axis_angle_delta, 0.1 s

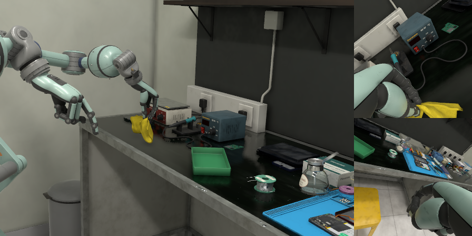R 488 -187 192, 1 0 -100, 100 9 1, 0, tips 33 78 94, 29 109 121, 5 40 64, -10 38 59. L 506 429 91, -8 -7 -99, -70 -70 11, 0, tips 14 -45 125, 24 -58 126, 7 -60 125, -10 -43 56. Camera 911 -1066 460, -18 95 -23, 98 20 4

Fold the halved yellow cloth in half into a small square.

right thumb: 0.0 0.0 0.0; index: 0.0 0.0 0.0; middle: 0.0 0.0 0.0; ring: 0.0 0.0 0.0
left position: -1.5 -1.6 -0.3; rotation: -0.83 0.38 0.40 0.1; thumb: 0.2 -1.4 -0.5; index: -0.2 0.8 -0.3; middle: 0.0 0.5 -0.2; ring: 0.0 0.1 0.1
